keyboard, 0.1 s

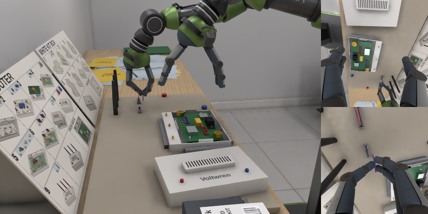R -67 339 982, 14 99 0, 99 -14 4, 0, tips 0 -7 144, 12 7 146, -12 7 146. L 75 219 710, -8 100 -1, -98 -8 -16, 126, tips 0 75 145, 12 -74 146, -12 -74 146. Base. Camera 435, -1 38 93, 100 1 0

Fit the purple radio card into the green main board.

R> d17 r3 s15 L> d4 f15 s18 q1 l1 x1
